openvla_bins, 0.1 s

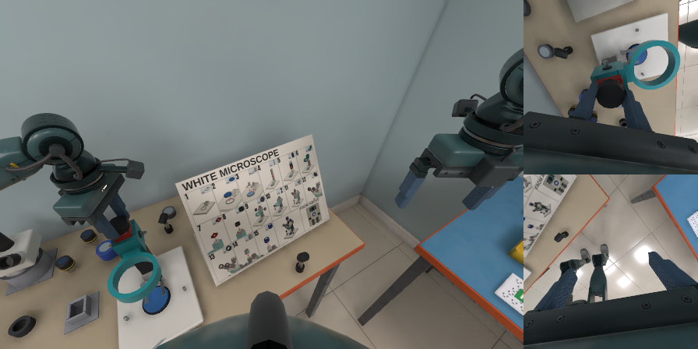R 305 45 372, -1 75 66, 100 2 -1, 110. L -304 104 451, 0 75 66, 2 66 -75, 39. Base. Camera 611, 0 -75 -66

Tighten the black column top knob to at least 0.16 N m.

128 128 128 128 128 128 255 128 128 128 128 161 157 76 128 128 128
